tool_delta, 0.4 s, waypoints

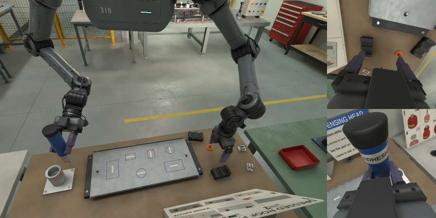R -352 553 381, -8 46 -89, -100 0 9, 44. L 280 649 470, 0 100 -1, -23 1 97, 94. Base. Camera 758, 3 66 75, 100 -5 0

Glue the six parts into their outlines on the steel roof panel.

R494560538499500500491 L497482512500500498467 B500500500
